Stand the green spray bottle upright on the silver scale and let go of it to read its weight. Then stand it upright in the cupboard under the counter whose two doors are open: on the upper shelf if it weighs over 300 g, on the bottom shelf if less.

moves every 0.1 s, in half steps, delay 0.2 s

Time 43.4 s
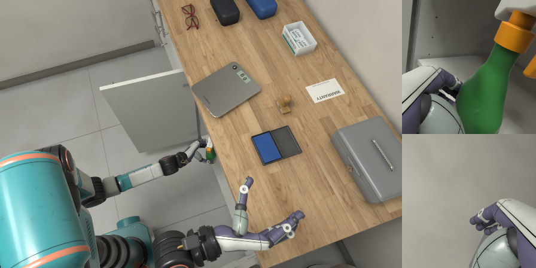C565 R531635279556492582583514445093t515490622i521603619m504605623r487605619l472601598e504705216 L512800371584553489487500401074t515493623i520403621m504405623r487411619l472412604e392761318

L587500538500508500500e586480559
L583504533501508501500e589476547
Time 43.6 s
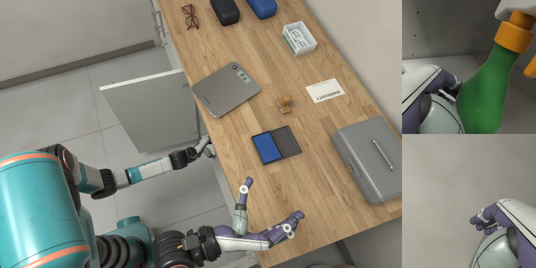C565 R532635279556492582583514445093t515490622i521603619m504605623r487605619l472601598e504705216 L520800374584553487484500401074t515493623i520403621m504405623r487411619l472412604e402759326

L570512529i501524502r501507501e585474532
L554516523500502500500e575474516
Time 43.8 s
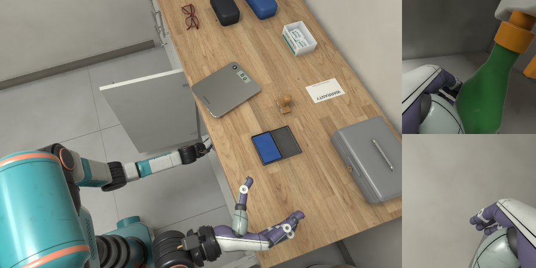C565 R531635279556492582582514445093t515490622i521603619m504605623r487605619l472601598e504705216 L530801378583554484481500402074t515493623i520403621m504405623r487411619l472412604e412756331

R499498499 L535518513e558480502
L520518506r501505500e541486496
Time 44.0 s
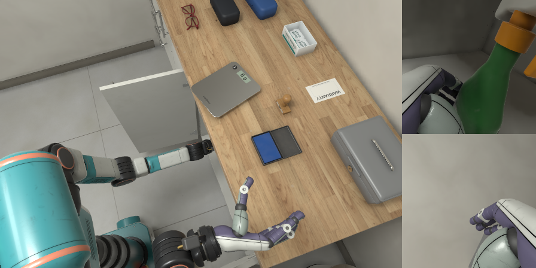C565 R532635279556492582582514445093t515490622i521603619m504605623r487605619l472601598e504705216 L536803381583554484480500402074t515493623i521404621m504405623r487411620l472412604e421753334

R496498499 L507512499
L501506499t503462491i500517502m500519498r500503500l500501501
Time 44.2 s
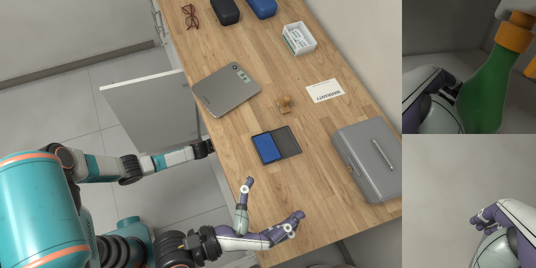C565 R531635279556492582583514445093t515490622i521603619m504605623r487605619l472601598e504706216 L538806382583554484480500402074t515493623i521404621m504405623r487411620l472412604e425752333

L501504496500502500500t501486499i500506501m500507500r500501500l500499500
Lt499500500i499500500m500499500r500499500
